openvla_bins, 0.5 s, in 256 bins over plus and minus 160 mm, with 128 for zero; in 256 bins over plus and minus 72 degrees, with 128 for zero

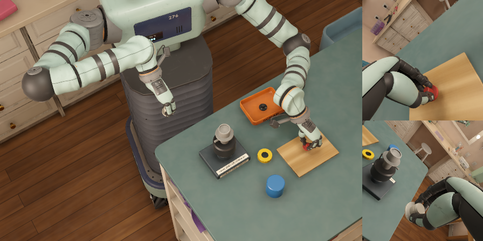R -41 -36 1599, 7 53 85, 49 72 -49, 13, tips 13 26 104, 19 53 105, 4 51 105. L 400 77 1710, 7 52 85, -80 -48 36, 5, tips 11 -28 104, 19 -46 106, 4 -46 105. Camera 1565, -7 -52 -85

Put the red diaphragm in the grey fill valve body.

128 128 128 128 128 128 2 128 128 128 128 128 128 128 128 128 65 99 77 128 128 128 0 129 127 128 128 130 128 128 128 128
